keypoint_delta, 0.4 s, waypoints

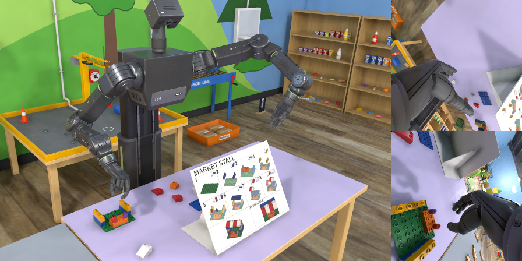R -262 743 1187, -9 92 -37, 94 -5 -34, 27, tips 12 19 104, 20 60 105, 6 59 105, -8 34 55, -18 33 50. L 378 564 1523, -57 60 -56, -1 -69 -73, 81, tips 13 10 103, 18 -89 104, 3 -90 105, -11 -90 102, -24 -88 86. Base. Camera 865, 1 37 93, 100 -3 0

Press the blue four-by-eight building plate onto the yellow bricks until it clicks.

R500500501491500501509499495t500487501i498514502m499489490r500500500l500500500 L501500499497499502498500501i500500500m500500500 B500500500
